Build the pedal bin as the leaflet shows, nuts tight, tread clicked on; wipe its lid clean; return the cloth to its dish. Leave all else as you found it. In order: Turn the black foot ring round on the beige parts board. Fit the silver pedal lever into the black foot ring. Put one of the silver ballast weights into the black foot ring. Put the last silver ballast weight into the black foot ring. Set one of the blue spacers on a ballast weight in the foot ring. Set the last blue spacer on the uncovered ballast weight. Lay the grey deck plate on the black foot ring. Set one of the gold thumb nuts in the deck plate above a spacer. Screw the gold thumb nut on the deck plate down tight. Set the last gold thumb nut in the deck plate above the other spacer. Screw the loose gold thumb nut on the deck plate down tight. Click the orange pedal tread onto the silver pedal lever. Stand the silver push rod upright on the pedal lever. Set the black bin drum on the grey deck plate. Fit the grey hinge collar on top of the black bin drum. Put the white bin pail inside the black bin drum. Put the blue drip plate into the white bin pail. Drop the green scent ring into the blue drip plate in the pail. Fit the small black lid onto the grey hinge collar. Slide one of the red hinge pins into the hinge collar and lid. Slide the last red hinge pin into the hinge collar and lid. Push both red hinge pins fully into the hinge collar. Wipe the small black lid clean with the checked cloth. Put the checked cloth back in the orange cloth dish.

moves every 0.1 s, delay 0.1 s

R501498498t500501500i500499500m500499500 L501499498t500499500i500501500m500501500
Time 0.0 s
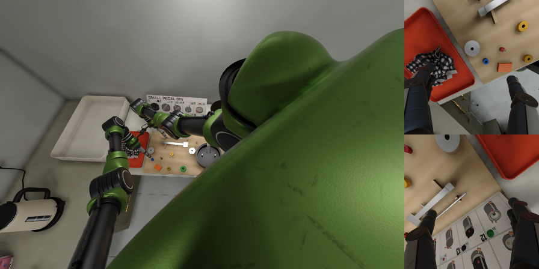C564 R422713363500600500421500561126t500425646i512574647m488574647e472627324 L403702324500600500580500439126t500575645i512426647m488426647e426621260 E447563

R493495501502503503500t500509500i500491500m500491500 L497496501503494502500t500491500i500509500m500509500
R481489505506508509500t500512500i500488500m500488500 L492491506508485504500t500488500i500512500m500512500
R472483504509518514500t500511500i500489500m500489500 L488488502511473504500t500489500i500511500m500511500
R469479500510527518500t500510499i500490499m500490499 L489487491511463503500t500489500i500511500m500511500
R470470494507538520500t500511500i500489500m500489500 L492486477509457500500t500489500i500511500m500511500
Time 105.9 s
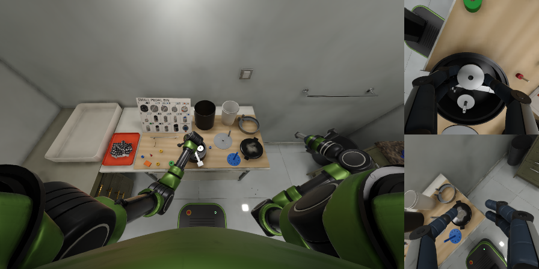C558 R625644330525579556576520438050t500466646i512533647m488533647e565655250 L476722355490599490454504589039t500528644i512471647m488472646e455652266 E500558

L499507499
L499507499
L499507499
L499506499
L499506499
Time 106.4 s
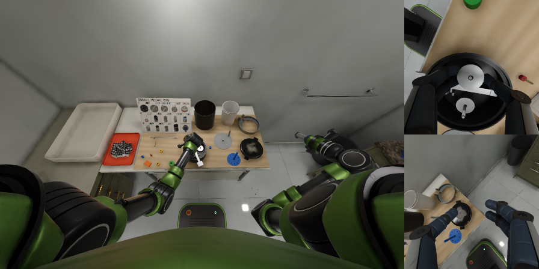C558 R625644330525579556575520438050t500466646i512533647m488533647e565655250 L476725355490599490454504589039t500528644i512471647m488472646e455652267 E500558

L499506499
L499507499
L499507499
L499506499
L499506499
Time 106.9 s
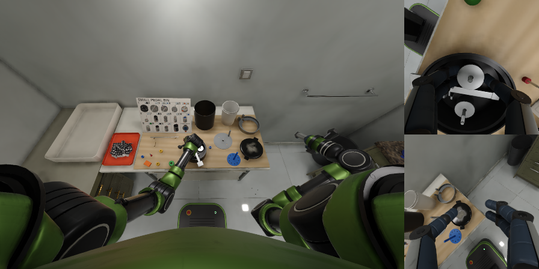C558 R625644330525579556575520438050t500466646i512533647m488533647e565655250 L476729355490599490454504589039t500528644i512471647m488472646e456652268 E500558

L499506499
L499507499
L499507499
L499507499t500481495
L499506499
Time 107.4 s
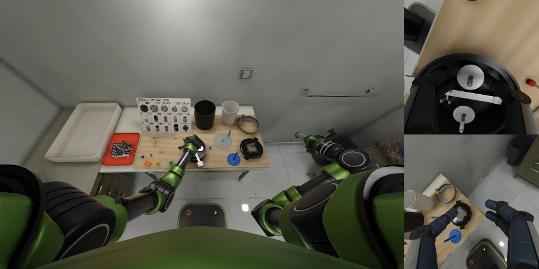C558 R625644330525579556576520438050t500466646i512533647m488533647e565655250 L476732355490599490454504589039t500528644i512471647m488472646e456652269 E500558

hold
hold
L499498499
hold
hold
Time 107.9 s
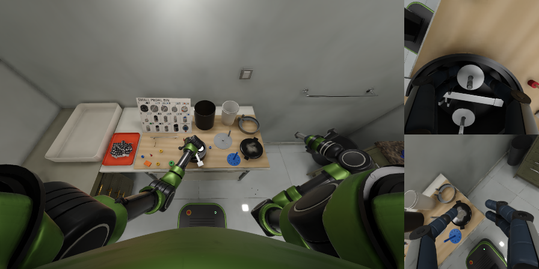C558 R625644330525579556575520438050t500466646i512533647m488533647e565655250 L476733356490599491454503589039t500528645i512471647m488472646e456651269 E500558

hold
hold
hold
L499500499t500490498i500510498m500509498
Lt500499500i500500501m500500501
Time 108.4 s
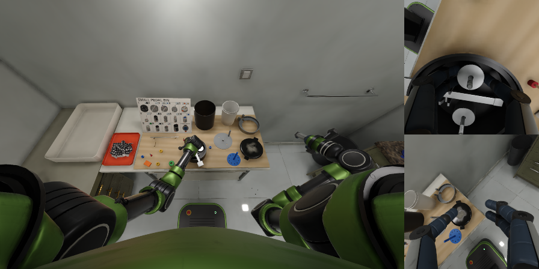C558 R625644330525579556576520438050t500466646i512533647m488533647e565655250 L476733355490599491454504589039t500528645i512471647m488472646e456651269 E500558

Lt500501500i500498500m500498500
Lt500503500i500497500m500497500
Lt500504500i500497499m500497499
hold
hold
Lm500499500
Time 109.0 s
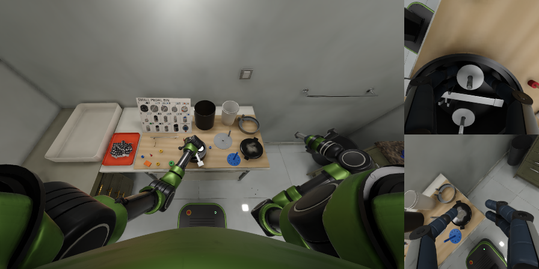C558 R625644330525579556576520438050t500466646i512533647m488533647e565655250 L476733355490599490454504589048t500532645i512467647m488468646e456651269 E500558

Lt500501500
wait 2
L499492499
L499484499
L499474499
L500466499
L504461500500501500500
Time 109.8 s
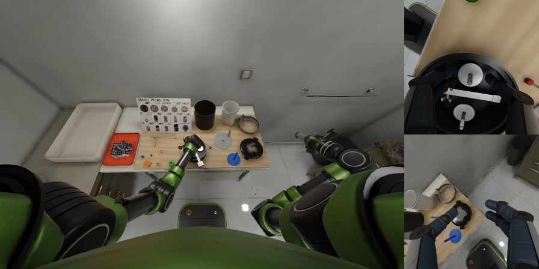C558 R625644330525579556576520438050t500466646i512533647m488533647e565655250 L476729355490599491454504589049t500533645i512467646m488468646e456652268 E500558

L510459502500504499500
L520461505501508498500
L531465508501512497500
L544474511501515497500
L554484513501517496500
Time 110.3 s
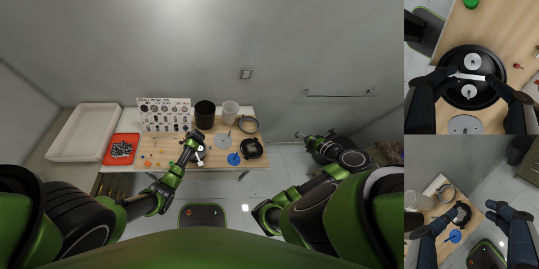C558 R625644330525579556576520438050t500466646i512533647m488533647e566655250 L481715357491599492460504592049t500533645i512467646m488468646e456652267 E500558

L565493515501519495500
L571498518501520495500
L571505518501521494500
L566512516501520494500
L554519512501518495500
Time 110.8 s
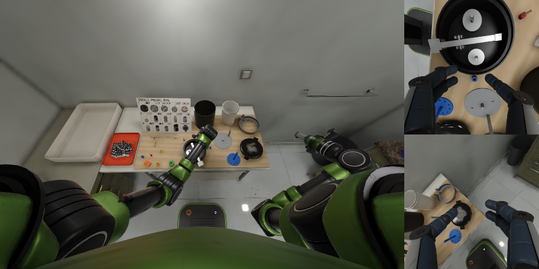C558 R625644330525579556575520438050t500466646i512533647m488533647e565655250 L505711364494600495485504599049t500533645i512467646m488468646e465648276 E500558

L542522509501515495500
L528522506501511496500
L518518504501508497500
L510512502501505498500
hold
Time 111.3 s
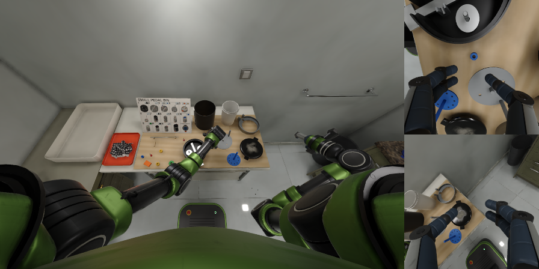C558 R625644330525579556575520438050t500466646i512533647m488533647e565655250 L522719368499600496504504600049t500533645i512467646m488468646e473642283 E500558

hold
hold
hold
hold
L494504499t500496500i500505500m500505500
L489510500
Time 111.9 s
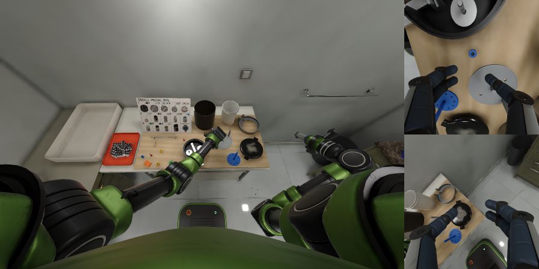C558 R625644330525579556575520438050t500466646i512533647m488533647e565655250 L524721368500600497507503600049t500533645i512467646m488468646e474641284 E500558

L482518501t500496500i500505500
L479524502t500496500i500505500m500505500
L481528501t500496500i500505500
L486529500i500502500m500502500
L492526500i500502500m500501500
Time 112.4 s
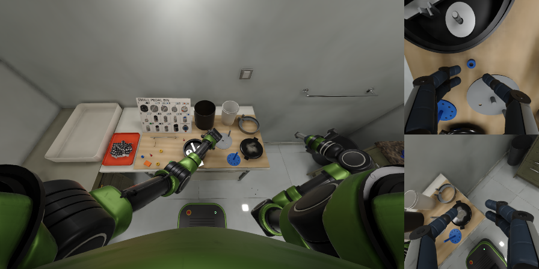C558 R625644330525579556576520438050t500466646i512533647m488533647e565655250 L518728369500600497507504600037t500528645i512473647m488474646e472641285 E500558

L496522499t500497499i500503499m500503499
L498514499t500501500i500501500m500500501
Lt500496499i500503499m500503499
Lt500492498i500506499m500506499
Lt500500501i500500501m500499500
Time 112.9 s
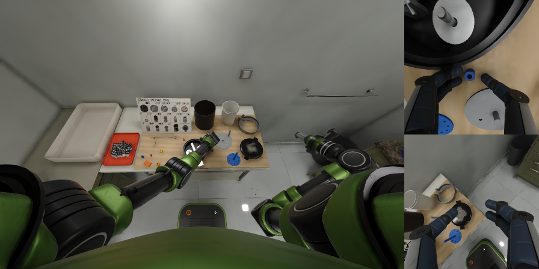C558 R625644330525579556575520438050t500466646i512533647m488533647e565655250 L516736369500600497507503600032t500525645i512476646m488476647e474638289 E500558

Li500498501m500498501
Lt500505502
Lt500499501i500504500m500504500
Lt500497501m500505500
Lt500496501m500505500
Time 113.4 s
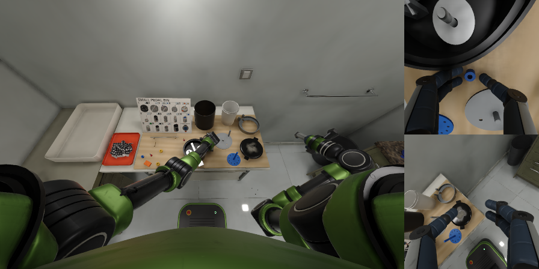C558 R625644330525579556575520438050t500466646i512533647m488533647e565655250 L516736369500600497507503600029t500522645i512477647m488477647e474639289 E500558

Lt500496500i500505500m500505500
Lt500495500i500505500m500505500
L499501497499500500500t500494500i500505500m500505500
Li500505500m500505500
Lt500494500i500505500m500505500
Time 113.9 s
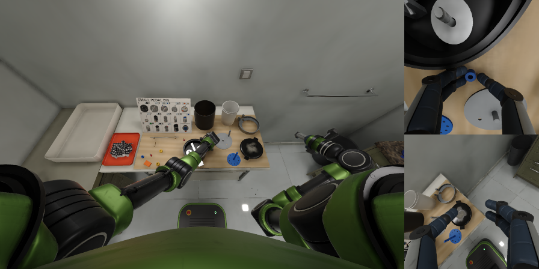C558 R625644330525579556576520438050t500466646i512533647m488533647e565655250 L516736369500600497507503600017t500518646i512485647m488484647e474638289 E500558

L498501497t500493499i500505500m500505500
Lt500498499i500500499m500505500
Lt500494498i500503499m500502499
Lt500490496i500507497m500505497
Lt500485494i500511496m500508496
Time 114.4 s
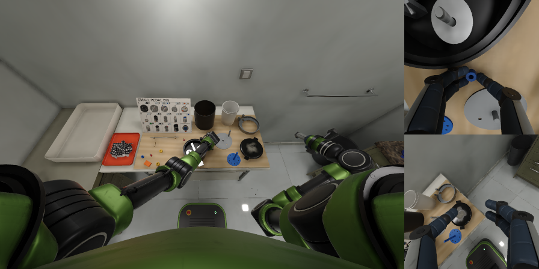C558 R625644330525579556575520438050t500466646i512533647m488533647e565655250 L516736369500600497507503600012t500517646i512487647m488488647e474638289 E500558

Lt500485494m500509496
hold
Lt500487495i500511496
hold
hold
L498494498
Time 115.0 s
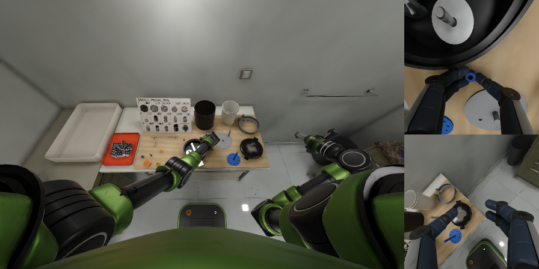C558 R625644330525579556576520438050t500466646i512533647m488533647e565655250 L516736369500600496507504600009t500514645i512488646m488489646e474638289 E500558

L498486498
L499474499500499500500
L499465499500498500500
L498458499500495500500
L496457497500493500500
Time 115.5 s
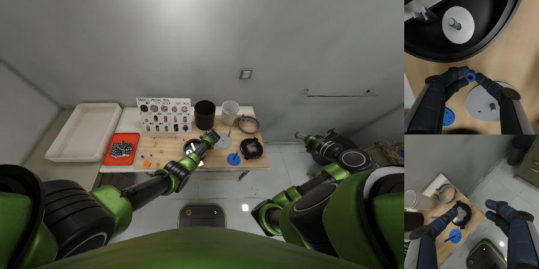C558 R625644330525579556576520438050t500466646i512533647m488533647e565655250 L516729369500600496506504600009t500514645i512488647m488489646e472641286 E500558

L489462496500491500500
L481470493500490500500
L471481491500490500500
L465490489500491500500
L467496490500492500500
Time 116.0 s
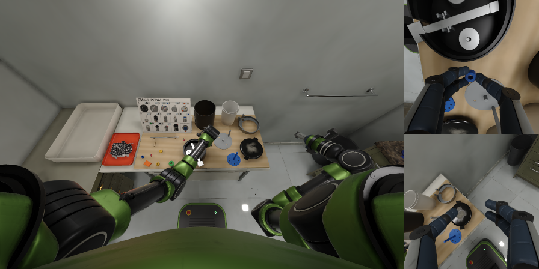C558 R625644330525579556576520438050t500466646i512533647m488533647e565655250 L510716367500600497493503600009t500514645i512488647m488489646e467646279 E500558

L473498491500494500500
L483499494
hold
hold
hold
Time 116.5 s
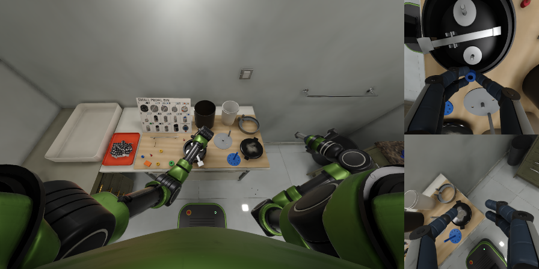C558 R625644330525579556576520438050t500466646i512533647m488533647e566655250 L502716365501600497487503599009t500514645i512488647m488489646e462649274 E500558

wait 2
L498499499
L497501499
L495502499499500500500
L494503498
L493503499
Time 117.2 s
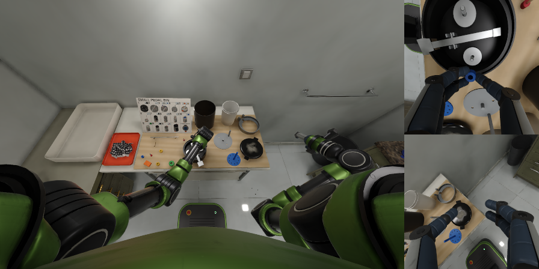C558 R625644330525579556576520438050t500466646i512533647m488533647e565655250 L502716365500600496487504599009t500514645i512488647m488489646e462649274 E500558

L492504498500500501500
L492504498
L493504498500500501500
L493504498
L494504499
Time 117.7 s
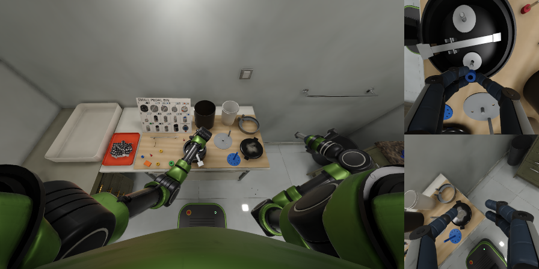C558 R625644330525579556576520438050t500466646i512533647m488533647e565655250 L499718364499600496487504599009t500514645i512488647m488489646e461649274 E500558

L493505498499500501500t500489496i500512495m500509496
L493505498
L493505498
L494505499
L496506499
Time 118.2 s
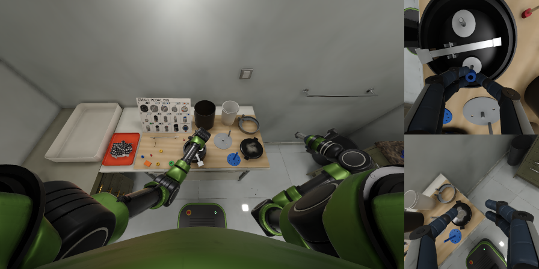C558 R625644330525579556575520438050t500466646i512533647m488533647e565655250 L497720364498600495487505599009t500514645i512488646m488489646e461649274 E500558

L498506499
L499506499
L499507499
L499508499
L498508499
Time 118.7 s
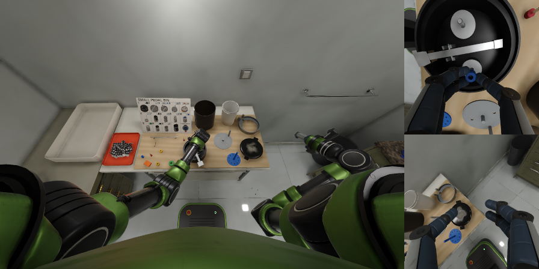C558 R625644330525579556575520438050t500466646i512533647m488533647e565655250 L496723364498600495487505599009t500514646i512488646m488489646e460649274 E500558

L499507499
L499507499
L499507499
L498508499
L498507499
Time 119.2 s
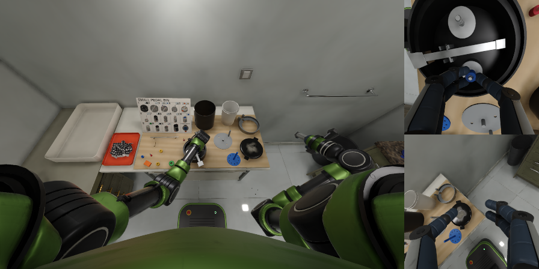C558 R625644330525579556576520438050t500466646i512533647m488533647e565655250 L496726364498600495487505599009t500514646i512488646m488489646e461649275 E500558

L498508499
L499507499
L499506499
hold
hold
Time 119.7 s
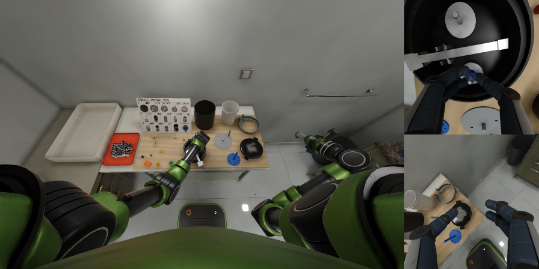C558 R625644330525579556575520438050t500466646i512533647m488533647e565655250 L496728364498600495487505599008t500514645i512488646m488489646e461649275 E500558

hold
L499500500500500500500
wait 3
L499500499
Lt500494498i500506497m500505498
Lt500499500i500501500m500501500
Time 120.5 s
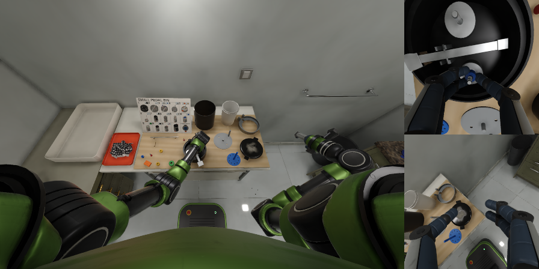C558 R625644330525579556576520438050t500466646i512533647m488533647e565655250 L496728364498600495487505599008t500514645i512488646m488489646e461649276 E500558

Lt500502500i500499500m500499500
Lt500503500i500498500m500498500
L499500499t500504500i500497500m500497500
Lt500506500i500494500m500494500
Lt500507501i500494500m500493500
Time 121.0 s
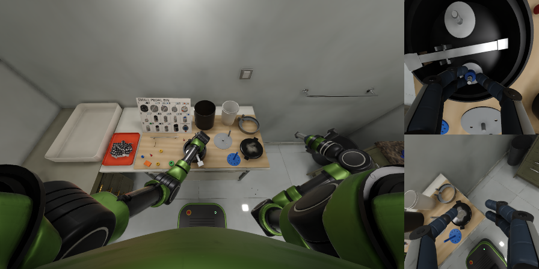C558 R625644330525579556576520438050t500466646i512533647m488533647e565655250 L496729364498600495487505599014t500516645i512484647m488485646e461649275 E500558

Lt500507501i500496500m500495500
Lt500506501
Lt500505500
Lt500499500
hold
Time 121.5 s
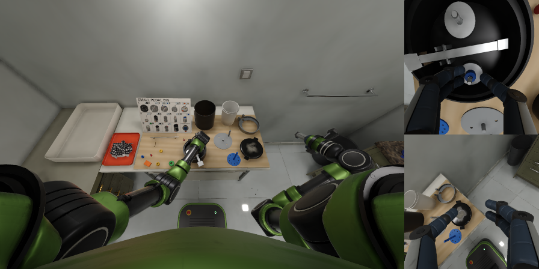C558 R625644330525579556575520438050t500466646i512533647m488533647e565655250 L496729364498600495487505599027t500524646i512480647m488480646e461649275 E500558

Lt500497500
hold
hold
L499494499
L498487499
L495476498500499500500
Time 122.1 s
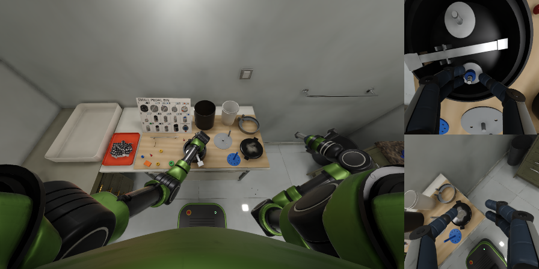C558 R625644330525579556575520438050t500466646i512533647m488533647e565655250 L496728364498600495487505599025t500521646i512480647m488480646e461649275 E500558

L491468498499498500500
L481464497500495500500
L470465497500492500500
L457474495500489500500
L447483494500487500500
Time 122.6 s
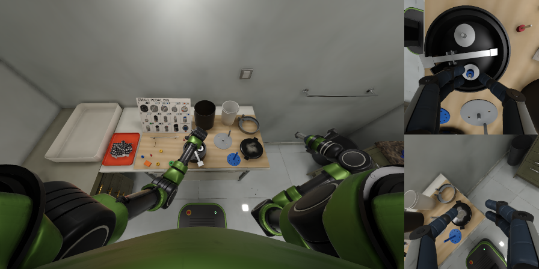C558 R625644330525579556576520438050t500466646i512533647m488533647e565655250 L490716364498600495481505598025t500521646i512480647m488480646e458650272 E500558

L435491493500485500500
L425496492500483500500
L416498491500482500500
L411499490501481500500
L409499490501481500500
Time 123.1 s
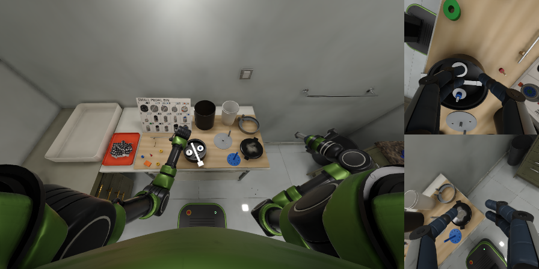C558 R625644330525579556576520438050t500466646i512533647m488533647e566655250 L464713361500600495461505592025t500521646i512480647m488480646e451653265 E500558

L408500490501480500500
L408500490501480500500
L408500490500480500500
L408500491500480501500
L410500491500481501500
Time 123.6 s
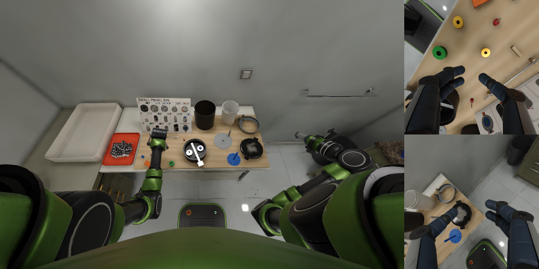C558 R625644330525579556576520438050t500466646i512533647m488533647e566655250 L428713358503600496438505578025t500521646i512480647m488480646e444654260 E500558

L416504492501482501500
L425508492501483501500
L439515493501486501500
L452519495501488501500
L466519496500491501500
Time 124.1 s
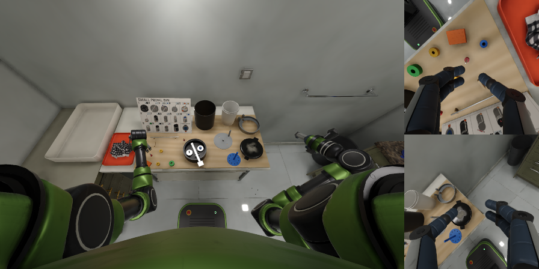C558 R625644330525579556576520438050t500466646i512533647m488533647e566655250 L398716355503600497422504562025t500521646i512480647m488480646e439653263 E500558

L477516496500493501500
L487510498
hold
L498502499
hold
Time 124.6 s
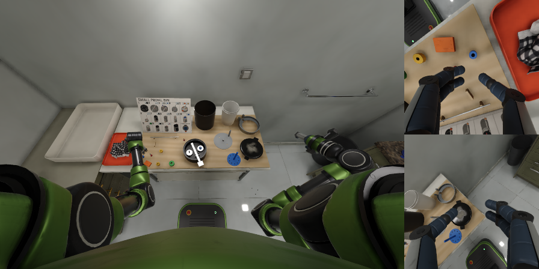C558 R625644330526579556576520438050t500466646i512533647m488533647e566655250 L391721354503600497417504556025t500521646i512480647m488480646e436652266 E500558

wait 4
L501499499
hold
hold
hold
L500500499
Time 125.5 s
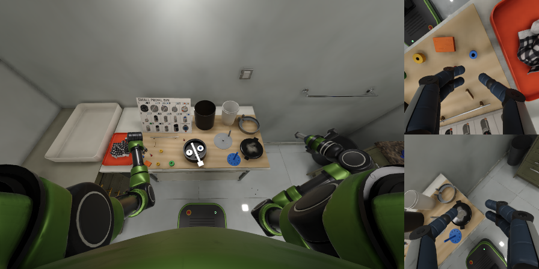C558 R625644330526579556576520438050t500466646i512533647m488533647e566655250 L391721354503600498417504556025t500521646i512480647m488480646e436652266 E500558

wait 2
L497504496t500504500i500496500m500496500
L494510492
L490518487
L488524484
L489527486501500500500
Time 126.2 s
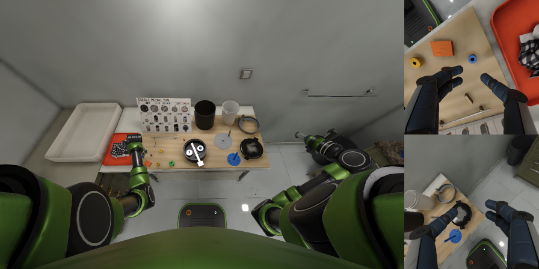C558 R625644330525579556576520438050t500466646i512533647m488533647e566655250 L389725352503600498417504556032t500525646i512476647m488476646e436653266 E500558

L492528489
L496525494
L498521496
L500514498
hold
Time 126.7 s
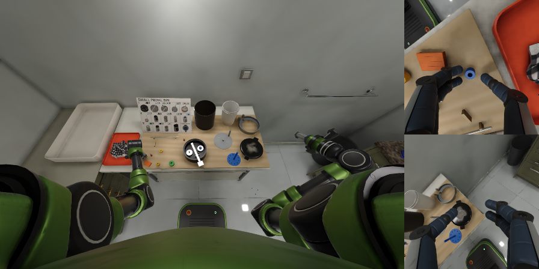C558 R625644330526579556576520438050t500466646i512533647m488533647e566655250 L387735349503600498417503556032t500525646i512476647m488476646e435653265 E500558

hold
Lt500501500
L500501499
hold
Lt500496500i500505500m500504500
Li500506499m500505500
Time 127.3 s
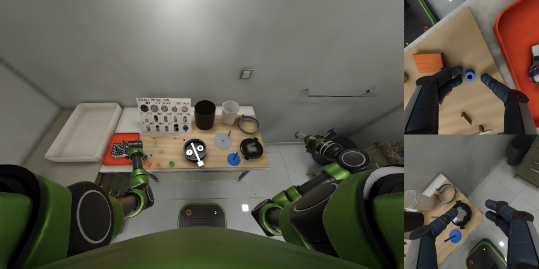C558 R625644330525579556576520438050t500466646i512533647m488533647e566655250 L387736349502600498417503556032t500525645i512476647m488476646e435652266 E500558

Lt500496500
Lt500495500i500506500m500505500
Lm500505500
Lt500495500i500504500m500505500
Lt500495500i500505500m500505500
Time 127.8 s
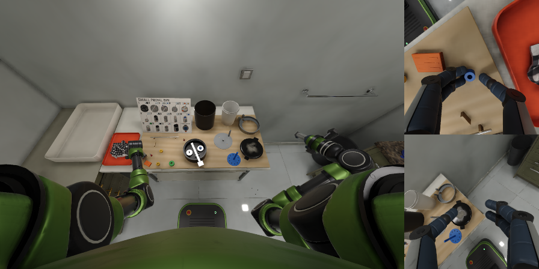C558 R625644330526579556576520438050t500466646i512533647m488533647e566655250 L386736349502600499417503556021t500522646i512484647m488483647e435652266 E500558

Lt500495500i500505500m500505500
Lt500494500i500505500m500505500
Lt500494500i500505500m500505500
Lt500493499i500505500m500505500
Lt500498499i500506500m500505500
